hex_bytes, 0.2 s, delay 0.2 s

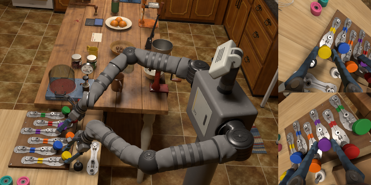R -301 1332 1239, -57 82 -1, 26 19 95, 46. L -245 1332 1043, -57 82 -1, -33 -22 92, 46. Camera 1346, 6 65 76, 100 -9 0

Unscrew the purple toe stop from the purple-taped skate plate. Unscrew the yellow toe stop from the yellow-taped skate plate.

8008018008077FD25EB4A7FD8037FF7FC7FF263B3A
